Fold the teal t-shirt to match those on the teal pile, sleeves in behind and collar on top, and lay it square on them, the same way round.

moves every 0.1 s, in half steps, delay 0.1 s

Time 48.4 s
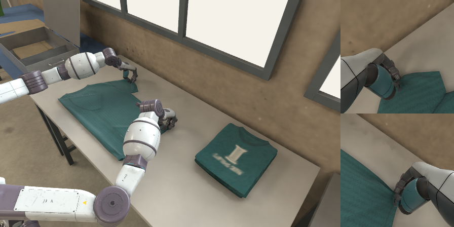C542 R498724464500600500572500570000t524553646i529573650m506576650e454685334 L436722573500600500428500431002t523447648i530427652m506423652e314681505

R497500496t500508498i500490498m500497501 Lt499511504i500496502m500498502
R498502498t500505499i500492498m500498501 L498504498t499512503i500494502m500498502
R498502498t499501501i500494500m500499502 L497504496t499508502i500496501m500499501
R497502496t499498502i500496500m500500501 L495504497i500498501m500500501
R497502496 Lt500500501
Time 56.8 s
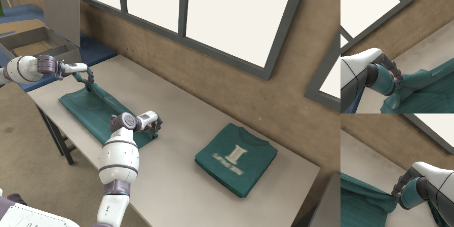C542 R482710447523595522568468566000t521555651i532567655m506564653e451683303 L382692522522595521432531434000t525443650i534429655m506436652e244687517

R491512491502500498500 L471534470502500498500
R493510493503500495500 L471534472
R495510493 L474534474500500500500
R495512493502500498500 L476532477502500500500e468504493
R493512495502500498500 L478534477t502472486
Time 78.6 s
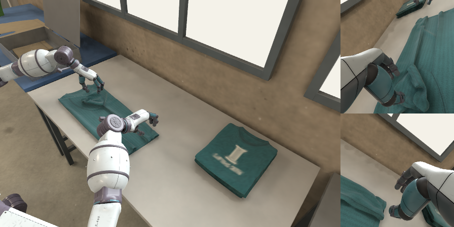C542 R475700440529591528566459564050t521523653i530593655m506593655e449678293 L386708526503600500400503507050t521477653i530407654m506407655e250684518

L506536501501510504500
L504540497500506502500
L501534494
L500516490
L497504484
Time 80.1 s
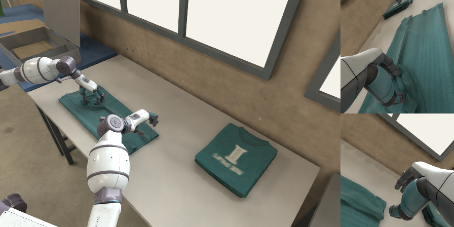C542 R475699440529591528566459564050t521523653i530593655m506593655e449678293 L386718512500600501401500516050t521477653i530407654m506407654e250689517

L496500462
L496500462
L496500462
L494498462
L494498462
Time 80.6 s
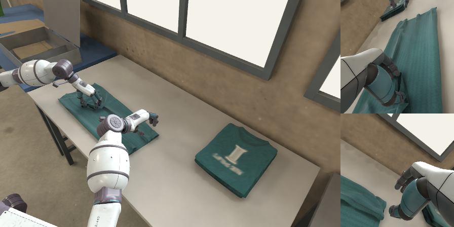C542 R475699440529591528566459564050t521523653i530593655m506593655e449678293 L385718502500600501401500516050t521477653i530407654m506407654e249690517

L496494464
L496486464e500492502
L497478468e503486504
L498476476
L501476482
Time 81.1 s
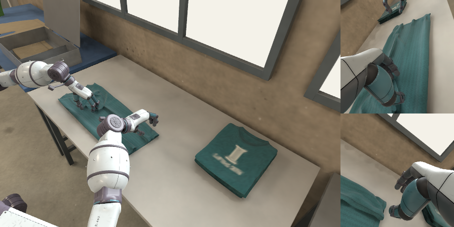C542 R475699440529591528566459564050t521523653i530593655m506593655e449678293 L383715493500600501401500516050t521477653i530407654m506407654e249688517

L502474488
L504472489
L505472491
L503472493
L501472494
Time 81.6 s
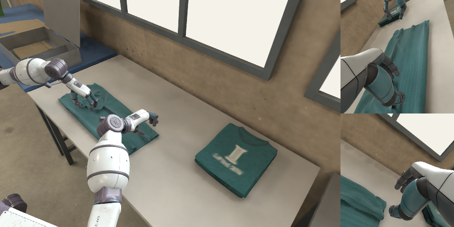C542 R475699440529591528566459564050t521523653i530593655m506593655e449678293 L384708489500600500401500516050t521477653i530407654m506407655e252686518

L501472494
L503474495
L502476498
L502478498
L500482500
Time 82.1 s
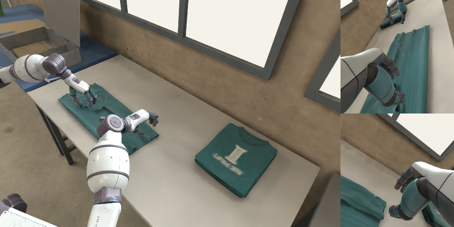C542 R475699440529591528566459564050t521523653i530593655m506593655e449678293 L384701488500600500401500517050t521477653i530407654m506407654e254683519

hold
hold
hold
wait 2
B500502498
B500506495
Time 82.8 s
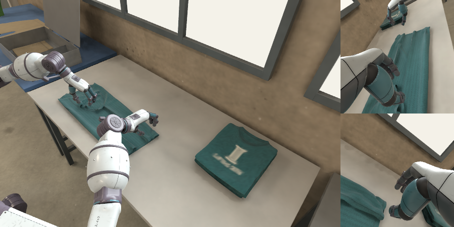C542 R475699440529591528566459564050t521523653i530593655m506593655e449678293 L384699488500600500401500517050t521477653i530407654m506407655e255682519

L500500500 B500510490
B499513486
B499516482
B499520479
B499524475
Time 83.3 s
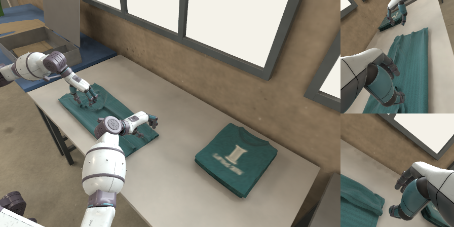C542 R474700436530591527568459561050t521523653i530593655m506593655e443678290 L386699487500600500402500520050t521477653i530407654m506407654e258682523

B498527472
B498529469
B499531466
B499534464
B499536462
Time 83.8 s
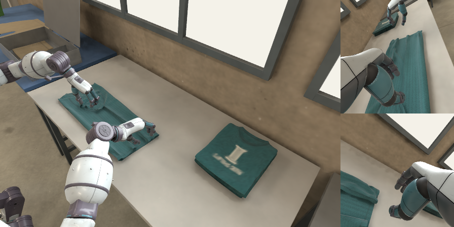C542 R472699424533591524574459553050t521523653i530593655m506593655e425678283 L389699484500600500405500531050t521477653i530407654m506407654e266682534

B499537461
B499538459
B498539458
B498539458
B498539458
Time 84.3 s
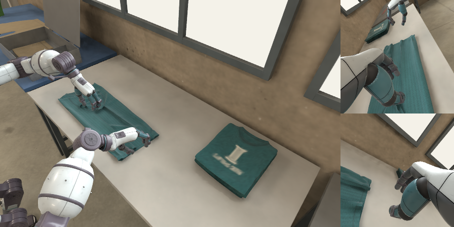C542 R466699408536591519581459542050t521523653i530593655m506593655e399678275 L393699480500600500411500545050t521477653i530407654m506407655e279682548

B499539458
B499539459
B499538460
B499536462
B499534464
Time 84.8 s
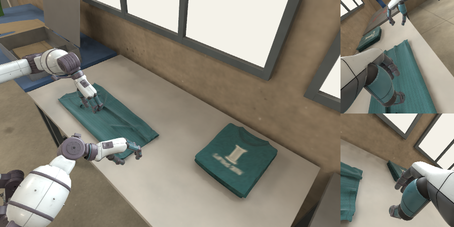C542 R458699393539591513587459529050t521523653i530593655m506593655e371678272 L397699475500600500418500558050t521477653i530407654m506407655e294682560

B498531466
B498529469
B499526472
B499523475
B499520478
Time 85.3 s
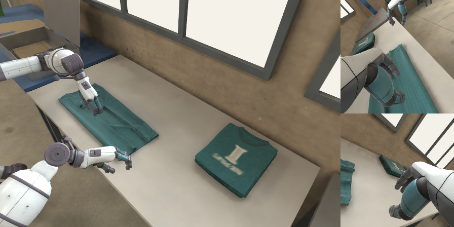C542 R450699382540591508590459518050t521523653i530593655m506593655e348678273 L399699471500600500426500567050t521477653i530407654m506407655e307682567

B499517482
B499513486
B499509490
B500506494
hold
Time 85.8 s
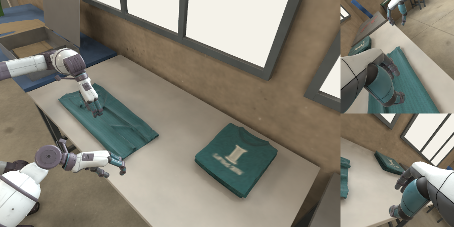C542 R445699377540591505591459512050t521523653i530593655m506593655e337678274 L400699469500600500430500572050t521477653i530407654m506407655e315682570

hold
hold
hold
hold
hold
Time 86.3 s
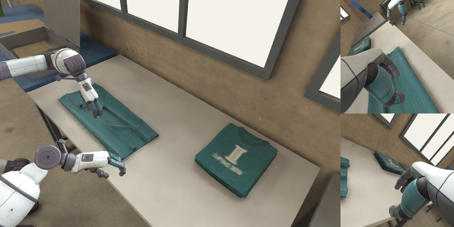C542 R445699376540591505591459512050t521523653i530593655m506593655e337678274 L400699468500600500431500572050t521477653i530407654m506407654e315682571

R499500506500502502500 L512500500
R498500512501504504500 L524500500m500499500
R499500516501506504500 L533500501
R499500516501508504500t500499500i500501500m500501500 L533500501i500499500
R499500518501508506500 L535500501t500501500
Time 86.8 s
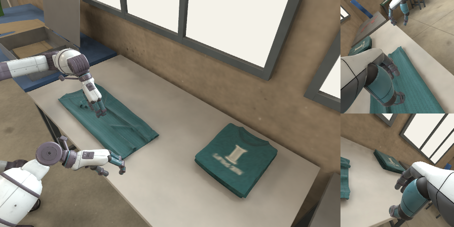C542 R444700379538592504592462509050t521523653i530593655m506593655e339679276 L406699469500600500431500572050t521477653i530407654m506406655e317683569

R497498519501508506500 L538500500
R497498521499508506500 L542500499
R498500523499510506500t500499500i500501500m500501500 L542502499t501501500i500499500m500499500
R500502524501510506500 L544502499
R498502525501510506500t500498500 L546502499t500501500i500499500m500499500
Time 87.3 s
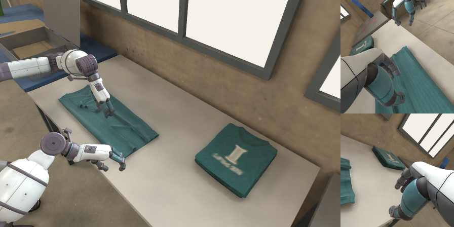C542 R444700384533594502594467501052t521522653i530594655m506595655e346681282 L416699469500600500431500572052t521478653i530406654m506406655e323683564

R498500525501510508500t500499500 L548500498t500501500e525492480
R496500527499512508500t500499500i500501500m500501500 L548500496t500502500i500499500m500499500
R497502529499512508500 L548500496t500501500
R499502529499512508500t500499500i500501500m500501500 L550502496t500501500i500499500m500499500
R499500529501512508500i500501500 L552502496t500501500i500499500
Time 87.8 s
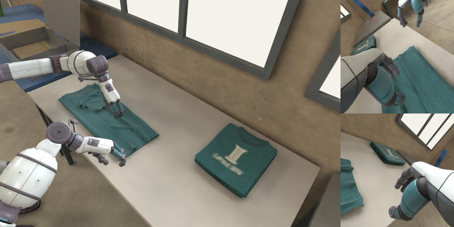C542 R443700391527596500596474491055t521521653i530596655m506596655e354683291 L429699468499600500431499572055t521480653i530405654m505404655e331682558

R497500531502512510500t500498500i500501500m500501500 L552500494i500499500m500499500
R497504531500514510500 L552500494t500501500i500499500
R499504533499514508500i500501500m500501500 L551502492t500501500i500499500m500499500
R497502533501512508500i500501500m500501500 L551502492t500501500i500499500m500499500e527490469
R497502531502512510500t500499500i500502500m500501500e530486538 L551502492t500501500i500499500m500499500e527488469
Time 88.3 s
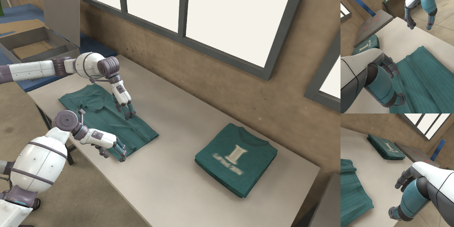C542 R442701399519598498596481479057t521519653i530597655m506597655e363685302 L443700466499600500431499572057t521481653i530403654m505403655e339681549

R497504531502514510500i500501500m500501500e530470536 L549500490t500502500i500499500m500499500e527490467
R499504531499514508500t500498500i500501500m500501500e530462534 L549502488i500499500m500499500e527492465
R499504533499512508500i500501500m500501500e527464532 L549502488i500499500m500499500
R499504531502512510500m500501500e525462532 L546504486i500498500m500499500
R499504531502514510500i500501500m500501500e526460534 L544504487t500501500m500499500
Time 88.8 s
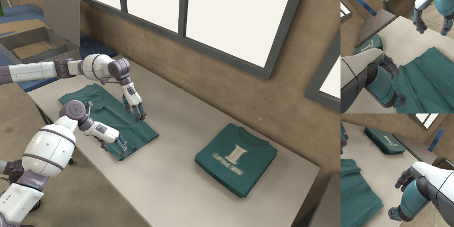C542 R441702408510599498594490467061t521517653i530598654m506598655e371678311 L457700463499600500431499572060t521482653i530402654m505402655e347678540

R499506529501514508500e523462533 L544504485
R499510531501512508500e521466531 L546508485
R499516533503512506500e520466533 L548514482
R497524533503512504500e517472532 L545522481
R499530531503512504500e515476530 L544528481
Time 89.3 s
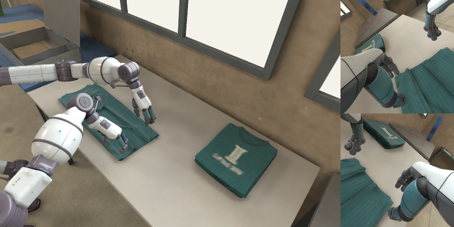C542 R440705416503600499590497456061t521517653i530599654m506599655e377669320 L469703459499600500431499572062t521483653i530401654m505401655e354675528

R500534522503510504500e512478524 L536532484
R501532516503510504500e509480517 L528534487
R499532506e503494508 L517534493
R498528502 L507532495
R500530500 L502532500
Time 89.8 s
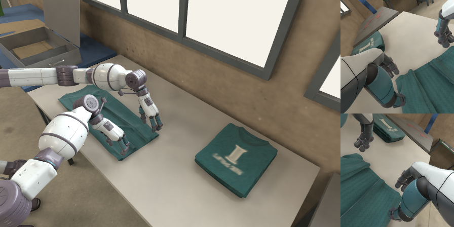C542 R440714421500600500586500448061t521517653i530599654m506599655e380664325 L477711456500600500431500572062t521483653i530401654m505401655e358676518

R500530500 L500532500
R500528502 L502530500
R500526500 L500532500
R500524500 L500530500
R500520500 L500526500
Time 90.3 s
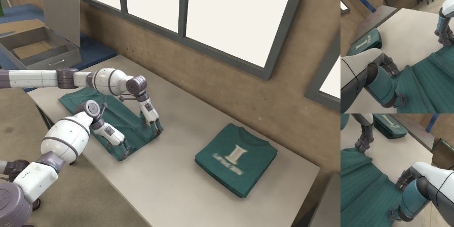C542 R440722421500600500586500449061t521517653i530599654m506599655e379667325 L477720455500600500431500572062t521483653i530401654m505401655e358681517

R500512500 L500516500
hold
Rm500501500 L500508500
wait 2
Lt501498500i500502500m500502500
Rt500511499i500493499m500497500 Lt501490499i500506500m500504499
Rt501524496i500485498m500493499 Lt502477496i500515498m501508498
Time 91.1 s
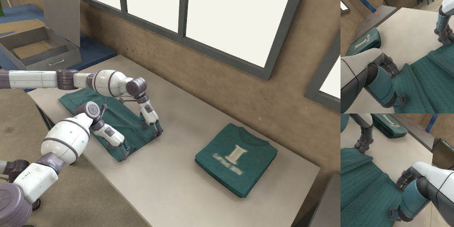C542 R440723421501600500586499449061t521517653i530599654m506599654e379668325 L477721455501600500431500572060t521482653i530401654m505402655e357683517

R500506500t503537492i499476496m500488498 Lt503464492i500523496m501512497
Rt503533492i499479496m500487498 Lt502469492i500521496m501512498
Rt502517496i500487498m500489499 Lt501483496i500512498
Rt500501501i500496500m500493500 Lt500501501i500501501m500502501
Rt499494503i500500501m500496501 Lt499517505i500492502m499495502
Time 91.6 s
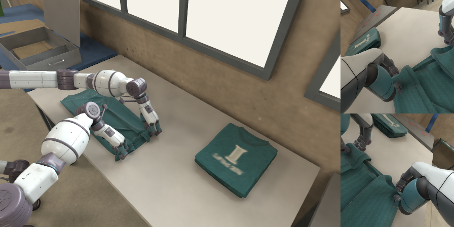C542 R440723420501600500586499449008t524552647i529576651m506584652e379669325 L477722455501600500431500572010t523450647i530422652m507416652e357683517

Rt498491504i500502502m500498502 Lt498525506i500486503m499491503
Rt498491504 Lt498525505i500486503
Rt499493503i500502501 Lt499519502i500489501
Rm500499501 Lt500514501i500493500
Rt500497501i500501501m500498501 Lt500510500
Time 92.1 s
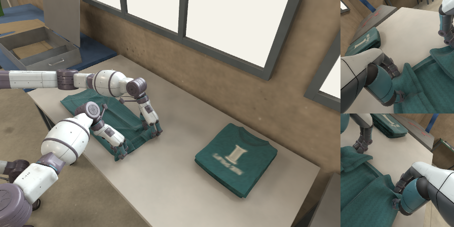C542 R440723420501600500586499449018t522541652i529578653m506582654e379668325 L477722455500600500431500572049t521477653i530406655m506408655e357683517

Rt500497501i500501501m500499501 Lt500504500i500502500m500502499
Rt500495501i500504501m500502500 Lt501489499i500506500m500503499
Rt499490501i501509501m500506501 Lt502473496i500514498m500507498
Rt499487501i501511501m500509501 L502504502498500500500t503460490i499521495m501511497
Rt500487501i500510501m500509501 L502504500t503465490i499520495m501511497
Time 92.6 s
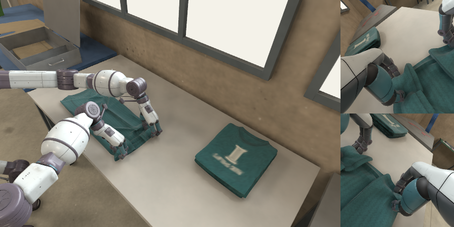C542 R440723421501600500586499449028t521535653i530583655m506583654e379668325 L476722455500600501431500572032t522466652i530413654m506413653e357683517

Rt500489500i500508500m500508500 Lt501483495i500511498m500508499
Rt500492500i500506500 Lt500497501i500504500
Rt500494500m500505501 Lt499503502i500502500m500501501
Rt500501500i500499500m500501501 Lt499505502i500500501m500500501
Rt501506500i500497500 Lt499508503i500498501m500498502
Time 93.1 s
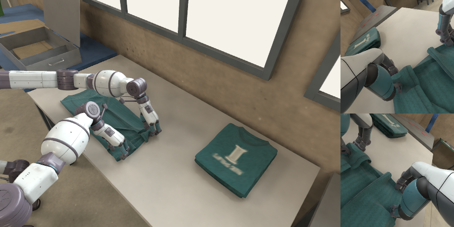C542 R440723421501600500586500449048t521524653i530592655m506592654e379668325 L477722455500600500431500572010t523451649i529421653m506421652e357683517

Rt501519497i500489498m500495499 Lt499514503i500494501m500494501
Rt503532492i500481495m500491498 Lt499517503i500492501m500491501
Rt503534489i500478494m500488497 Lt499516502
Rt502519494i500487497 Lt499514502
Rt500503500i500496500m500496500 Lt500511501
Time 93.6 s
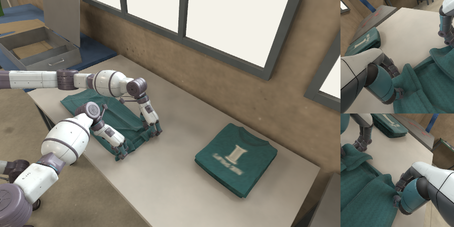C542 R440723420501600500586500449006t523552647i530575651m506582652e379669325 L477722455500600500431500572035t521468653i530413654m506412654e357683517

Rt499496503i500499501m500500502
Rt499494503i500500501 Lt500501500i500501500m500501500
Rt499492503i500503501m500502502 Lt500493499i500502500
Rt499487503i500508502m500504502 Lt501481497i500509498m500504499
Rt499485503i500510502m500506502 Lt503470493i500516496m500508498
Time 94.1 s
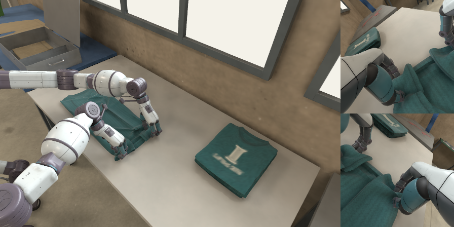C542 R440723421501600500586500449013t522545651i530576653m506580653e379669325 L477722455500600500431500572038t521472653i530414654m506413654e357683517

Rt499486502i500509501 Lt503469491i500518495m500510497
R502506500t500488501i500507501m500506501 Lt502483494i500511497m500507498
Rt500491500i500506500m500505501 Lt500496499i500505499m500503500
Rt500493501i500504501 Lt500502501i500502500m500499501
Rt500500501i500500501m500501501 Lt500503502i500501501
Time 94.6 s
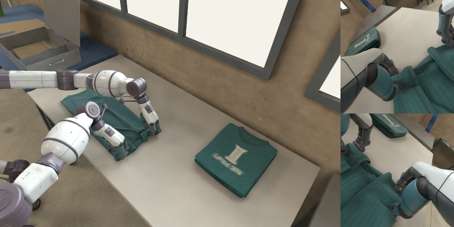C542 R440723421501600500586500449037t521529653i530587654m506586654e379668325 L477722455500600500431500572009t522452649i530423652m506422652e357683517

Rt500507499i500497499 Lt500505502i500500501m500498501
Rt502521496i500488497m500495499 Lt499510502i500496501m500497501
Rt503533490i500480494m500490497 Lt499513503i500494501m500496502
Rt503530490i500481495m500490497 Lt499512502i500494501
Rt501515494i499489497m500493498 Lt500510502
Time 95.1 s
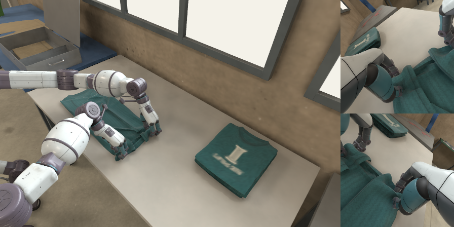C542 R440723420501600500586500449006t523550648i530574651m506579652e379669325 L477722455500600500431500572024t521462652i530418654m506418654e357683517

Rt500504499i499494499m500497500 Lt500506501i500501500m500501500
Rt500499501i499497500m500500501
Rt500497502i500499500 Lt500496499i500503499m500502499
Rt500495503i500500501m500500502 Lt501489498i500505499m500503499
Rt500494503i500501501m500501502 Lt501484496i500508498m500504498
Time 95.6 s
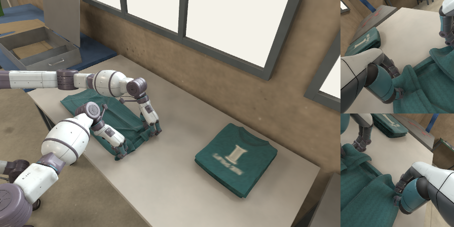C542 R440723421501600500586500449005t522549649i529574653m506576652e379669325 L477722455500600500431500572027t521466653i530419654m506418654e357683517

Rt500495502 Lt502483496i500509498m500505499
Rm500501501 Lt501485495i500509497m500505498
Rt500496501i500502501 Lt502484495i500511497m500506499
Rt499493501i500504501m500502501 Lt501488496i499510497
Rt499492502i500505501m500503501 Lt501492498i499507498m500503500
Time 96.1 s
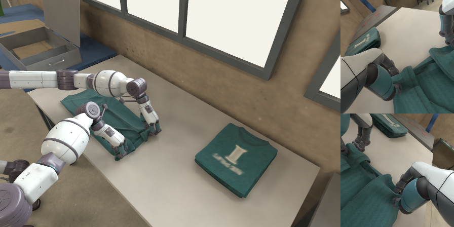C542 R440723421501600500586500449011t522544652i529575654m506576654e379669325 L477722455500600500431500572007t522452650i530424653m506425652e357683517

Rt499493502m500504501 Lt500496499i499505499m500501500
Rt500494501i501504501 Lt500499500i500503499
Rt500498501i501501501m500500501 Li500503500
Rt500503499i500499500m500499500
Rt501511497i500495498m500497499
Rt502517495i500491497m500495498 Lt500498500
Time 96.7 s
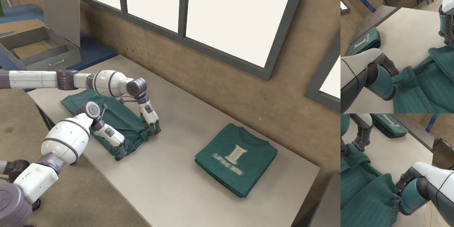C542 R440723421501600500586500449019t521539653i530578655m506578654e379668325 L477722455500600500431500572009t522453651i529424654m506425653e357683517

Rt502519494i500489496m500494498 Lt501496499i500505498m500501500
Rt503524491i499485495m500492497 Lt502487496i500511497m500504499
Rt503526489i499482493m500492497 Lt503477491i500517494m500508498
Rt503526488i499481493m500492497 Lt504471487i500521492m501510496
Rt504526488i500480492m501492497 Lt504471487i499522491
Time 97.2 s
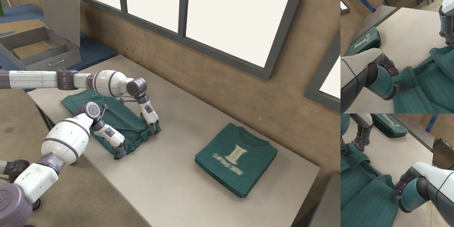C542 R440723421501600500586500449001t522552650i529573653m506573652e379669325 L477722455500600500431500572006t522452651i530425654m506427653e357683517

Rt504526488i500479492m501491497 Lt504471487i499522491m501509496
Rt504526487i500478491
Rt503527487m500492497 Lt504470486i500523491m500509496
Lm500510496
Ri499477491
Rm501493497 Li501524491
